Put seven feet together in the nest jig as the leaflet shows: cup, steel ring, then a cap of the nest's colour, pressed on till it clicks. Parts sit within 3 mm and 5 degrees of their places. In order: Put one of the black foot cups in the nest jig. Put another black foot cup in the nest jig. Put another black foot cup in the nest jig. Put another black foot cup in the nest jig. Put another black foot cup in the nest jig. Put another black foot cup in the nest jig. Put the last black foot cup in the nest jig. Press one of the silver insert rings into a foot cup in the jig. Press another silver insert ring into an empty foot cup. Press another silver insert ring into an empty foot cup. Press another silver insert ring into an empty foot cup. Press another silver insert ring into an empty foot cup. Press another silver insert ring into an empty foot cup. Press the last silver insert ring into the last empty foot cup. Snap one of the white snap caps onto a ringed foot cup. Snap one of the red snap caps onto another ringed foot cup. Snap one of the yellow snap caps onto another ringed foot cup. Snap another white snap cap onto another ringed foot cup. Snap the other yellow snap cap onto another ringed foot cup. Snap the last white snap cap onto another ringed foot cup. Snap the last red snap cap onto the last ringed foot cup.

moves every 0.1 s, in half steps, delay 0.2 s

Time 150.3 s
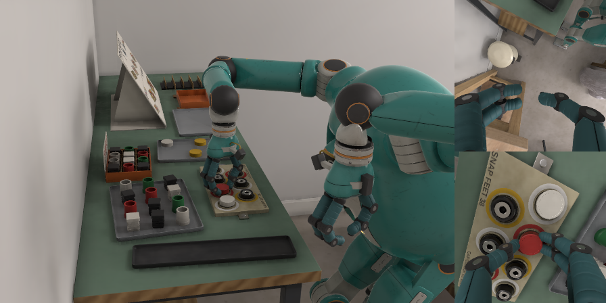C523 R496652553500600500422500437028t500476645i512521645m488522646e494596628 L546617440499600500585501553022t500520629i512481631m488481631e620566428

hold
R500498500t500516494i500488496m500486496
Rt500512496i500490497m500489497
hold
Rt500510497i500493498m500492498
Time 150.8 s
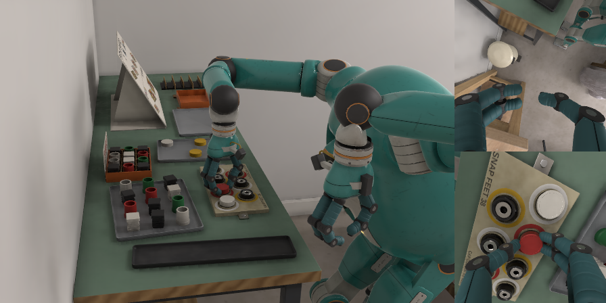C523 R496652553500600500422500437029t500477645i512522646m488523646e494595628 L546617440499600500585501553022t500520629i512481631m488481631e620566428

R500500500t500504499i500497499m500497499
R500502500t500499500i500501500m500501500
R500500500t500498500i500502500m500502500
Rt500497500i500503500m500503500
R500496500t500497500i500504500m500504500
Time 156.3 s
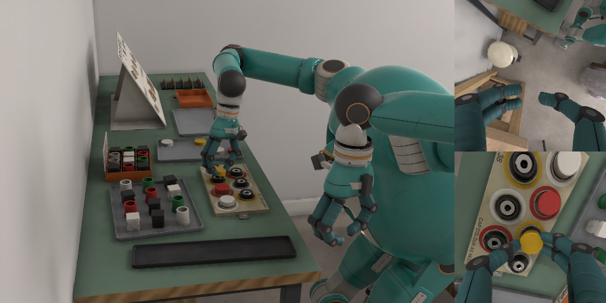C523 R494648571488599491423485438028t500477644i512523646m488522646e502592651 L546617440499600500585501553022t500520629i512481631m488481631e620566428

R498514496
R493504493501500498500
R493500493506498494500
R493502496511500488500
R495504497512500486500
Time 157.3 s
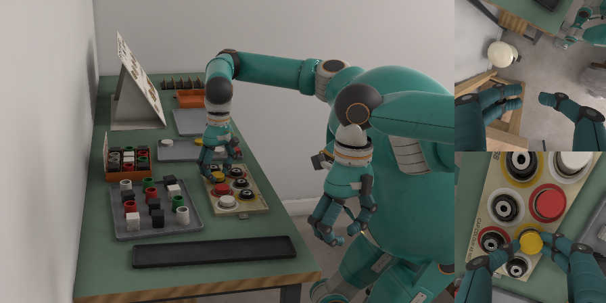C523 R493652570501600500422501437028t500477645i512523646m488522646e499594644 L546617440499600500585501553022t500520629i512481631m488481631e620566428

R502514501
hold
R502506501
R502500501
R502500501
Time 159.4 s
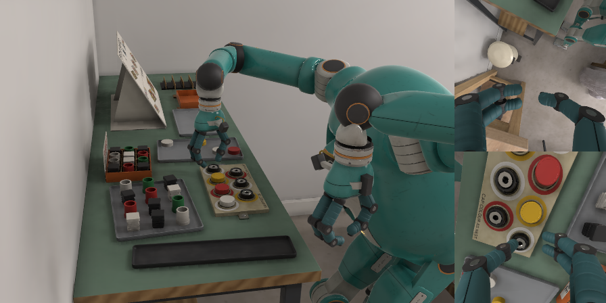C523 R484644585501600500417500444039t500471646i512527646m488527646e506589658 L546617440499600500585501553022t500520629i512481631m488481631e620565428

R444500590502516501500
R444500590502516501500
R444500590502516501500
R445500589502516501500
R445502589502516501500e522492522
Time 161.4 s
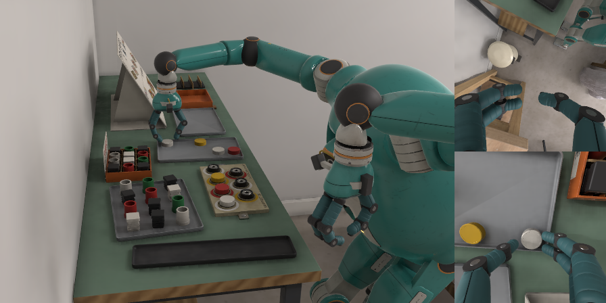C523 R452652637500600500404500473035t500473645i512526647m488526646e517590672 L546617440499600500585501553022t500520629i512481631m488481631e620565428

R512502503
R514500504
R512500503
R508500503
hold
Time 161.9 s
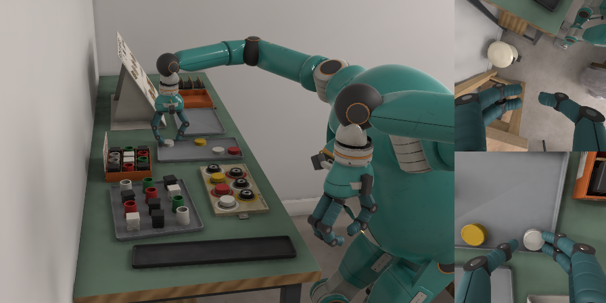C523 R454652637500600500404500473037t500472645i512527646m488526647e519589673 L546617440499600500585501553022t500520629i512481631m488481631e620565428

hold
hold
R497502498
R492506494
R491510496
R496512499
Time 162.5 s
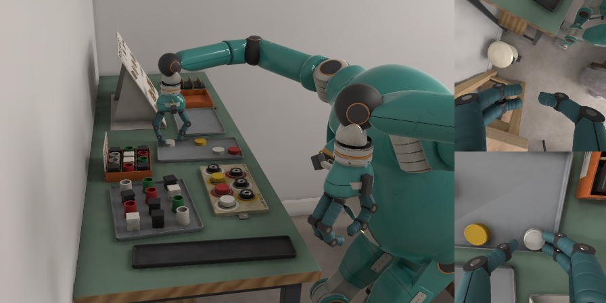C523 R454653637500600500404500473037t500472645i512527646m488526647e519590673 L546617440499600500585501553022t500520629i512481631m488481631e620565428

R500508500
hold
hold
Rt500504500i500496500m500496500
R498500499t500505500i500495500m500495500
Rt500505500i500495500m500495500
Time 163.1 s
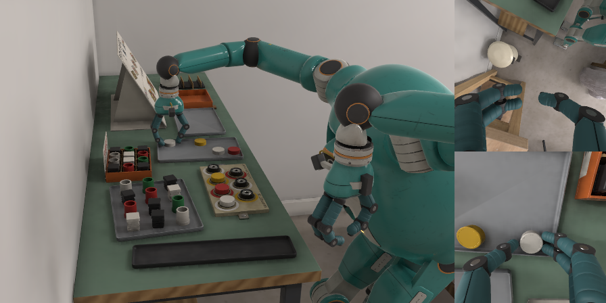C523 R454654637500600500404500473037t500473645i512526646m488526647e518590673 L546617440499600500585501553022t500520629i512481631m488481631e620565428

R500502500t500501500i500499500m500499500
Rt500509497i500494498m500494498
Rt500517494i500488496m500488496
Rt500522491i500484494m500483494
Ri500484495
Ri500484495m500483495
R501496498
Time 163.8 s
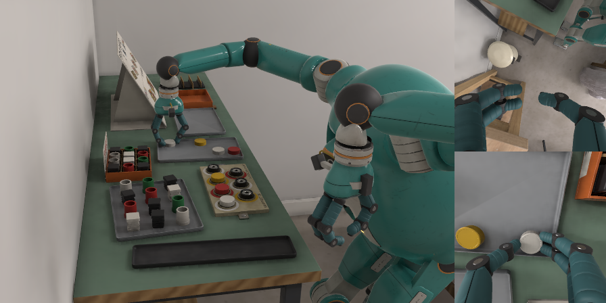C523 R454655637500600500404500473029t500477645i512523646m488523646e518591673 L546617440499600500585501553022t500520629i512481631m488481631e620565428

R502480497
R508464488499498502500
R527456463499496504500
R547456437498496506500
R561470420498496506500
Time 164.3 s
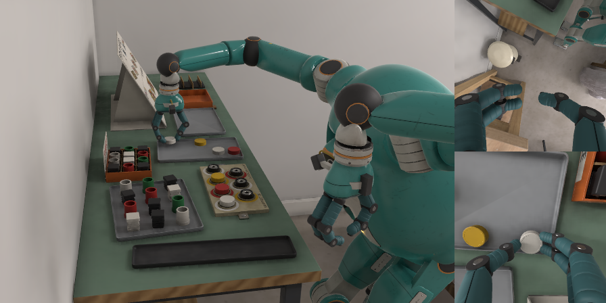C523 R455650635500600500404499472028t500477645i512523646m488523647e520588673 L546617440499600500585501553022t500520629i512481631m488481631e620565428

R567486415497496505500e503486502
R569494411497494505500e497490498
R568498409496494507500e489496491
R570502407496494507500e481502482
R568502409497494505500
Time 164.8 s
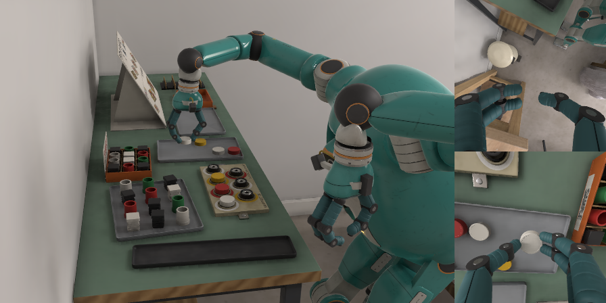C523 R472644613493600498406493468028t500477645i512523646m488523647e520585673 L546617440500600500585501553022t500520629i512481631m488481631e620565428

R566504412497496505500
R562508419497496505500
R547516440498496503500
R529520464
R513514484
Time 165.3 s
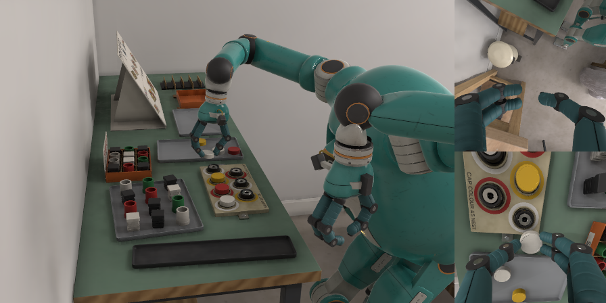C523 R489645590487599495408486464028t500477645i512523646m488523647e511588665 L546617440499600500585501553022t500520629i512481631m488481631e620566428

R503504495
hold
R500500500
R500502500
R500508500
R500512500
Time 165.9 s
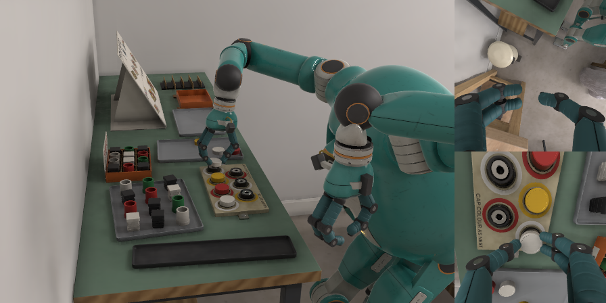C523 R491648587487599495408486463028t500477645i512523646m488523647e510589663 L546617440499600500585501553022t500520629i512481631m488481631e620566428

R495508497
R492504494
R491502496504500493500
R494502498507500486500
R494504498507500483500
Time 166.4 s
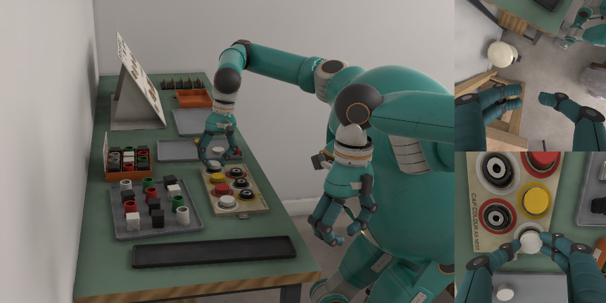C523 R490650586488599495408487463028t500477645i512523646m488523647e509591662 L546617440499600500585501553022t500520629i512481631m488481631e620566428

R496506499506500484500
R498508499504500491500
R502510501
R502514501
R502516501
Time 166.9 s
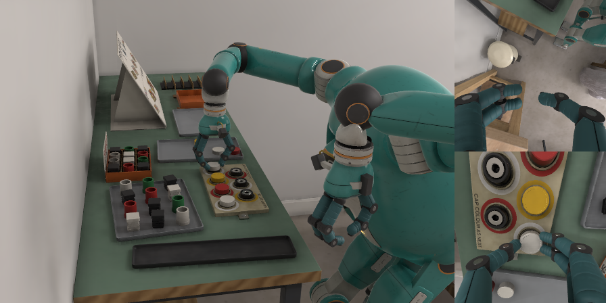C523 R490651586500600500407500463028t500477645i512522646m488523647e506592658 L546617440499600500585501553022t500520629i512481631m488481631e620566428

R502516501
hold
R500506500e500496500
R500500500e499492497
R500498500
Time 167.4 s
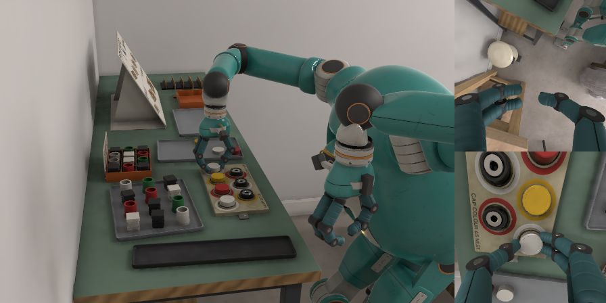C523 R490652586499600500407499463028t500477645i512522646m488522646e506593659 L546617440499600500585501553022t500520629i512481631m488481631e620566428

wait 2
R500502500t500510497i500492498m500491497
Rt500499500i500499500m500499500
Rt500499500i500501500m500501500
R500500500t500498500i500503500m500503500
R500496500t500497500i500504500m500504500
R500492500t500494500i500506500m500507500
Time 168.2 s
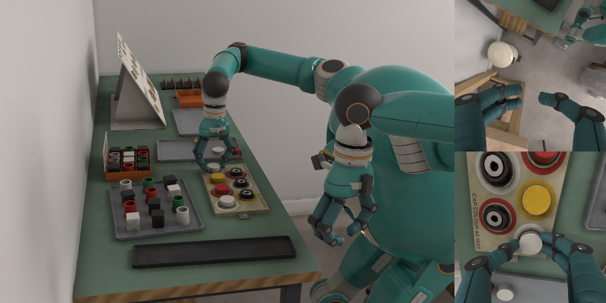C523 R490652586500600500407500463033t500475645i512524646m488525647e506591658 L546617440499600500585501553022t500520629i512481631m488481631e620565428

R498484506i500505500m500505500
R496476517
R491470542
R485472569i500501500
R480480590
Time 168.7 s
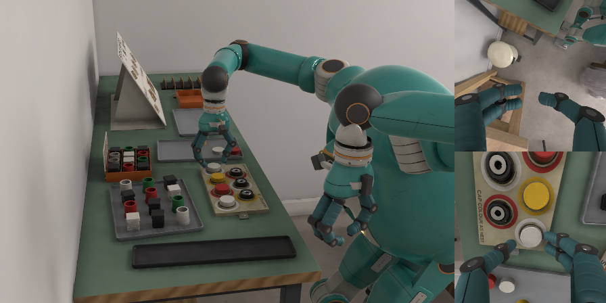C523 R489647590500600500407500463045t500469645i512530646m488531647e509589662 L546617440499600500585501553022t500520629i512481631m488481631e620565428

R479490599t500499501
R477496603
R477500603
R475502601
R476506600
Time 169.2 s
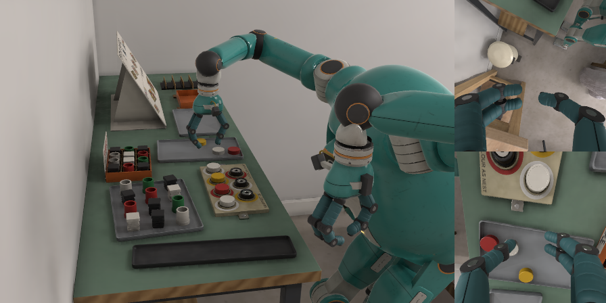C523 R483644616500600500407500463046t500468646i512531646m488531647e525584678 L546617440499600500585501553022t500520629i512481631m488481631e620565428

R480512595
R482520584
R487526559
R492528530
R497518512
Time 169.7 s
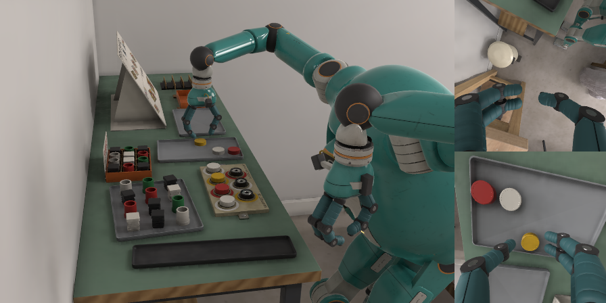C523 R479648639500600500407500463046t500468646i512531646m488531647e537580684 L546617440499600500585501553022t500520629i512481631m488481631e620565428

hold
hold
hold
R501520498t500509500i500492500m500491500
R502536497t500513500i500488500m500488500
R502526497t500503499i500499500m500499500
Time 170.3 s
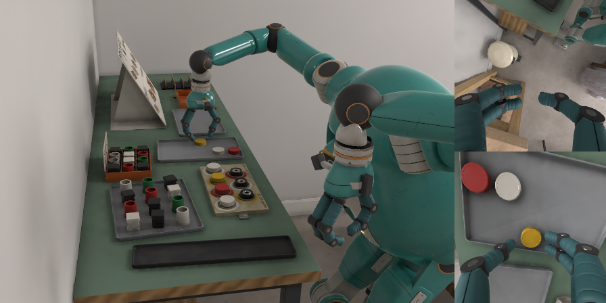C523 R478651640500600500407500463045t500468646i512531646m488531647e537581684 L546617440499600500585501553022t500520629i512481631m488481631e620565428

R501502498t500507498i500495499m500495499
Rt500514495i500490497m500489496
Rt500521492i500483495m500482494
Rt500520492
Rt500521492i500483495m500483495
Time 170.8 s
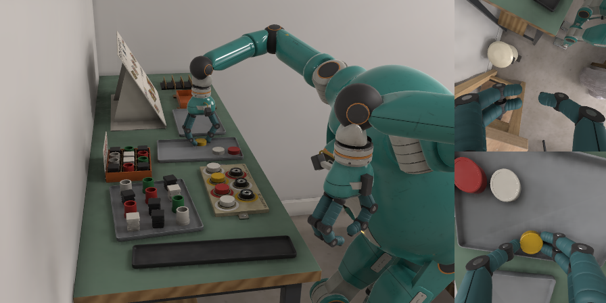C523 R479655640500600500407500463029t500477645i512524646m488523646e536582684 L546617440499600500585501553022t500520629i512481631m488481631e620565428

R499498502
R500494500
R501480496
R504466486
R518458459499498502500
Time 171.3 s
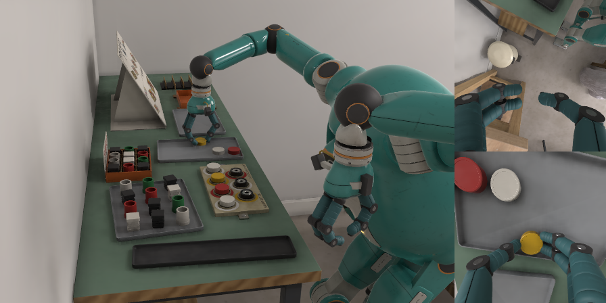C523 R479654640500600500407500463028t500477645i512523646m488523646e537581684 L546617440499600500585501553022t500520629i512481631m488481631e620565428

R530460431498496503500e486490488
R537472409498496503500
R539484399498496503500
R541496395498494503500
R541498395498494503500
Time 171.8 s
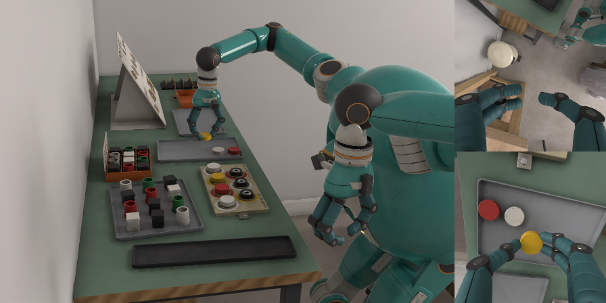C523 R484645626498600499408498461028t500477645i512523646m488523646e534580683 L546617440499600500585501553022t500520629i512481631m488481631e620565428

R543500396498494503500
R541500395498496503500e431518444
R541502395498496503500e429516433
R541500395498494503500e430512424
R542500398498494503500
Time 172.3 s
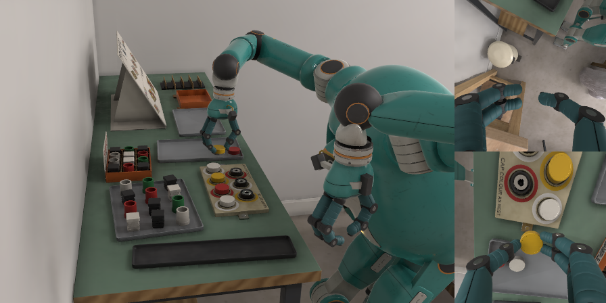C523 R495644598494600498410494457028t500477645i512523646m488523646e518585672 L546617440500600500585501553022t500520629i512481631m488481631e620566428

R542500398497496505500
R543502396495496504500
R543502396496494502500
R541506400498494503500
R535508408498496503500
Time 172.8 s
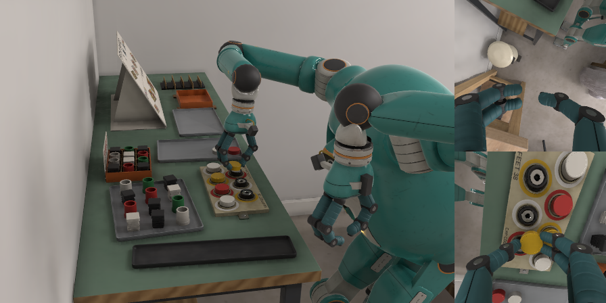C523 R507644568490599494413489452028t500477645i512523646m488523646e498590641 L546617440500600500585501553022t500520629i512481631m488481631e620565428

R527514431498498503500
R518518459
R508512481
hold
hold
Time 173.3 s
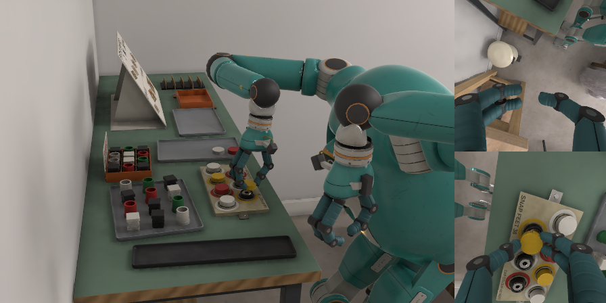C523 R514647549488599493414486451028t500477645i512523646m488523646e493593622 L546617440500600500585501553022t500520629i512481631m488481631e620565428

hold
R499502502
R497504501
hold
R497504501
R498506499
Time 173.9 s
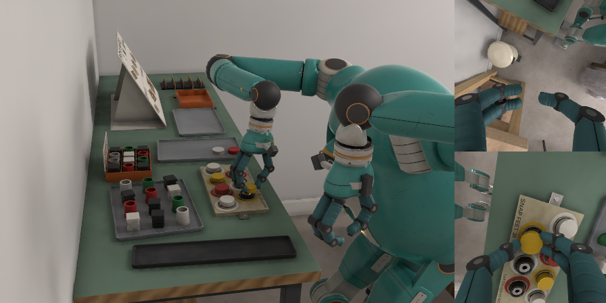C523 R514648549488599493414486451028t500477645i512523646m488523646e493593623 L546617440499600500585501553022t500520629i512481631m488481631e620565428

R498508499t500520493i500483494e499498502
R495506497
R491502496
R492502494503498492500
R495502497507500486500
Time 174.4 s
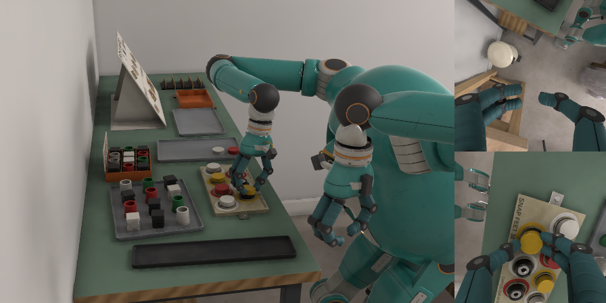C523 R513650549488599493414486450028t500477645i512523646m488523646e493593623 L546617440499600500585501553022t500520629i512481631m488481631e620565428

R497504498508500484500
R497504498510500485500
R500508500507500490500
R502510501
R503514502
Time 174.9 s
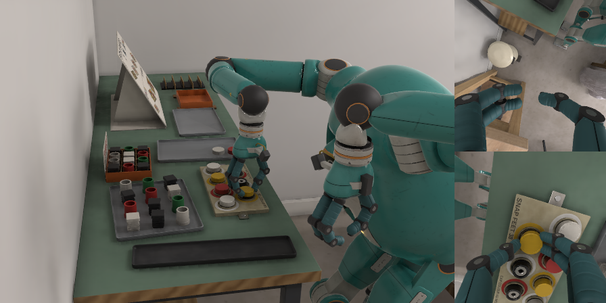C523 R512651548500600500414500450028t500477645i512523646m488522646e493595620 L546617440499600500585501553022t500520629i512481631m488481631e620565428

R502516501
R502514501
hold
R502506501
R502502501
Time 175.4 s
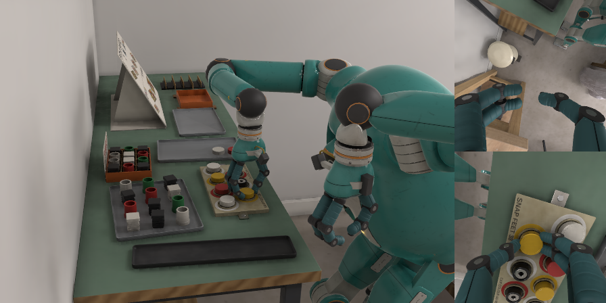C523 R512652548500600500414500450028t500477645i512522646m488522646e493595621 L546617440499600500585501553022t500520629i512481631m488481631e620565428

R502500501
hold
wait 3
R500502500t500510497i500492498m500491498
R500504500t500501500i500499500m500499500
R500502500t500499500i500501500m500501500
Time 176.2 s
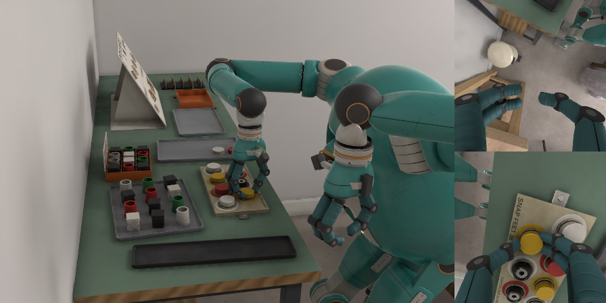C523 R512652548500600500414500450028t500477645i512522646m488523646e493595620 L546617440499600500585501553022t500520629i512481631m488481631e620565428

Rt500498500i500502500m500503500
R500498500t500497500i500503500m500504500
R499494502t500493500i500506500m500507500
R498484506i500507500
R497476515i500504500
R489472541500496500500
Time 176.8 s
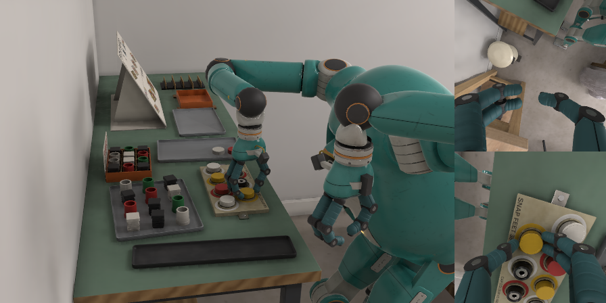C523 R512651549500600500414500450041t500470646i512528646m488529646e493594621 L546617440499600500585501553022t500520629i512481631m488481631e620565428

R480472569500490500500
R477480588500488500500
R476490597500488500500
R475496599500488500500e541484604
R474500600501488498500
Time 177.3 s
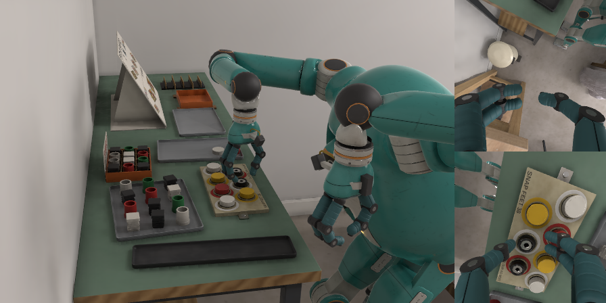C523 R508645565500600499417500444046t500468646i512531646m488531646e498591641 L546617440499600500585501553022t500520629i512481631m488481631e620565428

R475500599501488498500
R474500600502488501500
R474500600502490501500
R475500599500490500500
R473502598500488500500
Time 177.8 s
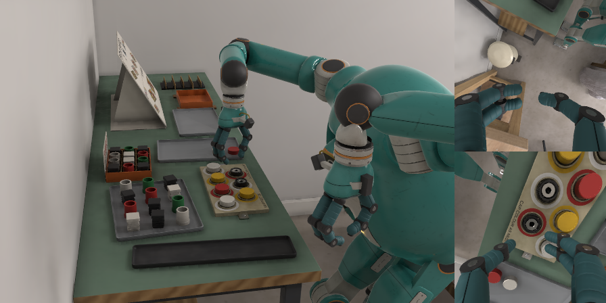C523 R501644591500600500424500435046t500468646i512531646m488531646e514587667 L546617440499600500585501553022t500520629i512481631m488481631e620565428

R473504598502488501500
R475512594502488501500
R478520584502490501500
R484526557500494500500
R492528530
